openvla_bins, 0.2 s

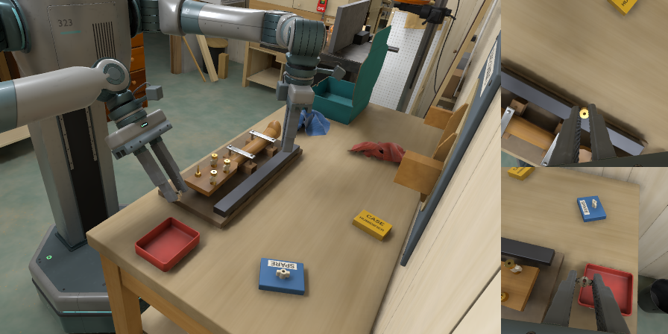R -157 52 738, 46 85 25, -45 47 -76, 26. L 91 -55 869, -10 83 55, 9 56 -82, 13. Base. Camera 581, 10 -82 -56

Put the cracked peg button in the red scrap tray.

121 155 121 127 125 127 0 128 128 128 128 128 128 0 128 128 128
